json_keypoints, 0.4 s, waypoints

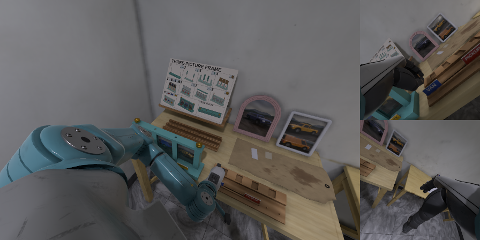R 396 -334 343, 0 0 -100, 100 0 0, 96, tips 15 -12 123, 21 106 124, 4 106 125. L 427 212 74, 41 17 -90, -84 -32 -44, 4, tips 17 -55 118, 21 -74 125, 4 -73 125. Base. Head 51 39. Camera 101 66 665, 49 60 -63, 77 -64 0
{"right": {"points": [396.0, -334.1, 463.1, 338.2, -334.3, 343.0, 454.2, -334.2, 343.3], "thumb": [15.1, -12.0, 123.1], "index": [21.2, 105.6, 124.2], "middle": [4.1, 106.3, 125.3]}, "left": {"points": [378.1, 191.7, 181.9, 417.6, 208.1, 69.1, 437.4, 215.6, 79.7], "thumb": [17.3, -54.8, 118.3], "index": [21.4, -73.5, 125.2], "middle": [3.5, -73.4, 125.3]}, "base": [0.0, 0.0, 0.000], "head": [0.883, 0.688]}

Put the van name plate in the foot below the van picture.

{"right": {"points": [395.6, -333.9, 463.3, 337.9, -334.0, 343.2, 453.9, -333.9, 343.4], "thumb": [15.0, -12.0, 123.1], "index": [21.2, 105.6, 124.3], "middle": [4.0, 106.3, 125.3]}, "left": {"points": [379.9, 190.2, 136.4, 420.1, 205.5, 23.8, 439.6, 213.0, 34.2], "thumb": [17.6, -55.1, 118.3], "index": [22.1, -73.6, 124.9], "middle": [3.6, -73.1, 125.8]}}
